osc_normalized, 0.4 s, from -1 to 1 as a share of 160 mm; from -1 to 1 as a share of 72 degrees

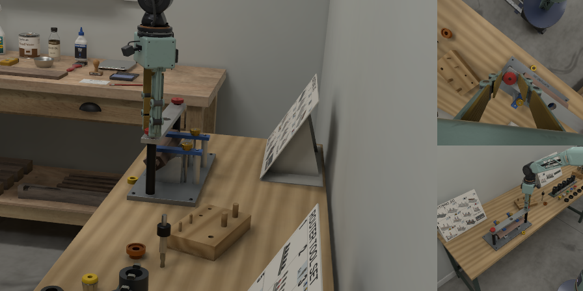R 706 -235 1062, 0 0 -100, -10 100 0, 49. Camera 386 -1909 1558, 28 91 -30, 96 -27 6

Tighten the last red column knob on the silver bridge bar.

[0.000, 0.000, 0.000, 0.000, 0.001, 0.479, 0.44]
